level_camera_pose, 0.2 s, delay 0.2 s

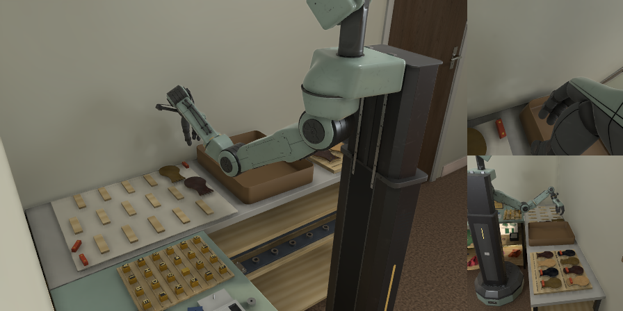R -188 718 1569, 0 100 0, 39 0 92, 39, tips 20 27 148, 30 85 150, 8 85 150, -13 48 79. Base. Camera 879, -1 45 89, 100 2 0
R453679642500600500539500592039t500500500i500500500m500500500r500500500 B500500500

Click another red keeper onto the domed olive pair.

R448679647500600500539500592039
